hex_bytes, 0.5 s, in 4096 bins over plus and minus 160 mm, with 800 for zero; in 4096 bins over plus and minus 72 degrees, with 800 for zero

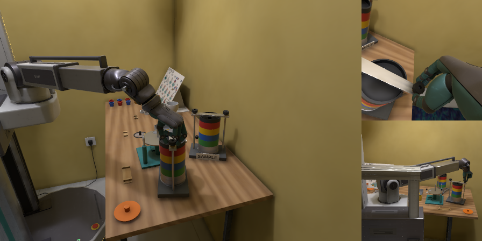R -29 357 638, -1 100 0, 99 1 -12, 26, tips 15 27 122, 24 67 123, 6 68 123, -9 31 78, -18 31 69. Base. Camera 1376, 0 40 91, 100 0 0

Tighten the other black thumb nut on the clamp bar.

7FD8018097FB8007D7F1A80F8AA7CA7F67977E67FF7AE7DE8017F67D38097FD7D1800800800
